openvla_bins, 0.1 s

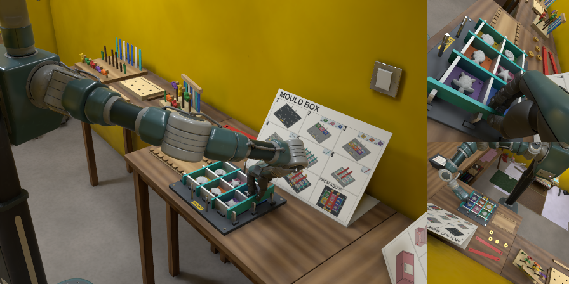R 131 160 1276, -4 86 51, -55 -45 71, 1, tips 16 38 125, 24 54 126, 6 55 125, -10 43 56, -22 42 51. Base. Camera 833, 2 -87 -50

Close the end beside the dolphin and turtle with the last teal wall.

128 128 128 128 128 128 2 128 128 128 128 128 128 128 128 128 128 128 128 128 128 128 128 128 128
